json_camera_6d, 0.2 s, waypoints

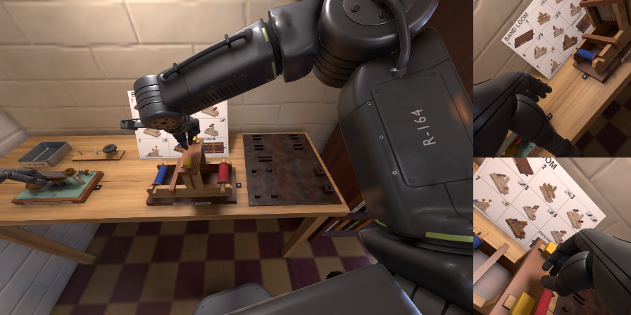R -148 -39 463, -1 69 72, -3 -72 69, 5, tips 11 30 104, 18 47 105, 3 48 106, -8 34 55, -18 33 50. L -453 93 332, 0 70 72, -18 70 -69, 81, tips 13 10 103, 18 -89 104, 3 -90 105, -11 -90 102, -24 -88 86. Base. Head -14 46. Camera 541, 0 -70 -72
{"right": {"position": [-0.148, -0.039, 0.463], "rotation": [-0.999, 0.022, -0.028, -0.035, -0.724, 0.689], "gripper": 0.005, "thumb": [0.011, 0.030, 0.104], "index": [0.018, 0.047, 0.105], "middle": [0.003, 0.048, 0.106], "ring": [-0.008, 0.034, 0.055], "little": [-0.018, 0.033, 0.050]}, "left": {"position": [-0.453, 0.093, 0.332], "rotation": [0.983, 0.132, -0.128, -0.184, 0.703, -0.687], "gripper": 0.081, "thumb": [0.013, 0.010, 0.103], "index": [0.018, -0.089, 0.104], "middle": [0.003, -0.090, 0.105], "ring": [-0.011, -0.090, 0.102], "little": [-0.024, -0.088, 0.086]}, "base": [0.000, 0.000, 0.000], "head": [-0.249, 0.800]}

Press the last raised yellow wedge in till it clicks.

{"right": {"position": [-0.147, -0.008, 0.444], "rotation": [-0.999, 0.023, -0.025, -0.034, -0.720, 0.694], "gripper": 0.005, "thumb": [0.011, 0.030, 0.104], "index": [0.018, 0.048, 0.105], "middle": [0.004, 0.048, 0.106], "ring": [-0.008, 0.034, 0.055], "little": [-0.018, 0.033, 0.050]}, "left": {"position": [-0.453, 0.094, 0.332], "rotation": [0.983, 0.132, -0.127, -0.183, 0.704, -0.686], "gripper": 0.081, "thumb": [0.013, 0.010, 0.103], "index": [0.018, -0.089, 0.104], "middle": [0.003, -0.090, 0.105], "ring": [-0.011, -0.090, 0.102], "little": [-0.024, -0.088, 0.086]}, "base": [0.000, 0.000, 0.000], "head": [-0.248, 0.800]}
